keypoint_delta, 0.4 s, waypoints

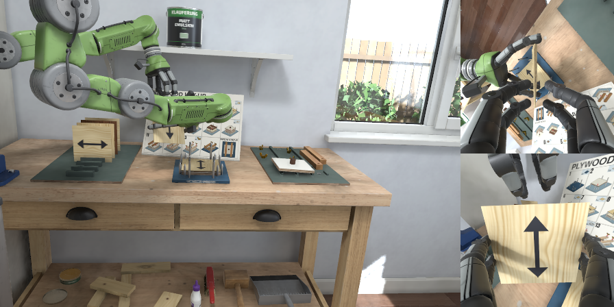R -207 260 1276, -73 36 59, 67 20 71, 126, tips 18 -78 144, 18 76 145, -18 76 145, -18 -77 145. L -225 170 1312, 32 93 -19, -71 37 61, 20, tips 18 19 146, 18 -17 146, -18 -18 146, -18 18 146. Base. Camera 1323, 2 27 96, 100 -6 0

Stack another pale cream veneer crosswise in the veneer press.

R517489516515549468491523481t500507503i500487505m500487504r500516505 L407507520494503526485509503t500501501i500497500m500497500r500502500 B500500500
